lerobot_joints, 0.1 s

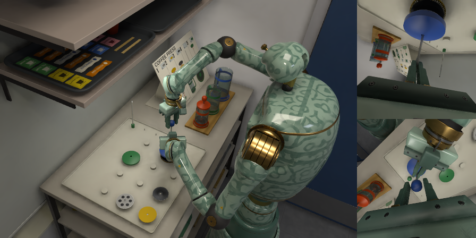R joints 113 -7 -113 74 140 -87 120, 450 77 222, 0 -1 -100, 37 93 -1, 34. L joints 11 21 -17 119 74 -73 -10, 453 75 139, 47 -74 -48, 84 54 0, 5. Torso joints 391. Base. Camera 5 1010 1165, 30 -68 -66, -89 -46 6
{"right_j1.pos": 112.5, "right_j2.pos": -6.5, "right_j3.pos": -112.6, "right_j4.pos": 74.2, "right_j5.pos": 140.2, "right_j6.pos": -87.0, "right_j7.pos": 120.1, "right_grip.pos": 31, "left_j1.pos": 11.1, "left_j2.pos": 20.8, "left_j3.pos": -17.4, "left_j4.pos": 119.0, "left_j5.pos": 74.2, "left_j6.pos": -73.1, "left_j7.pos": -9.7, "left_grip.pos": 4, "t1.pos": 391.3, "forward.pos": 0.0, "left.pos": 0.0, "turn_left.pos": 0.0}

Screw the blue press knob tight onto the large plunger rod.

{"right_j1.pos": 108.1, "right_j2.pos": -4.9, "right_j3.pos": -106.4, "right_j4.pos": 74.5, "right_j5.pos": 135.4, "right_j6.pos": -92.8, "right_j7.pos": 95.7, "right_grip.pos": 31, "left_j1.pos": 11.0, "left_j2.pos": 20.7, "left_j3.pos": -17.4, "left_j4.pos": 119.0, "left_j5.pos": 74.1, "left_j6.pos": -72.9, "left_j7.pos": -10.1, "left_grip.pos": 1, "t1.pos": 391.3, "forward.pos": 0.0, "left.pos": 0.0, "turn_left.pos": 0.0}
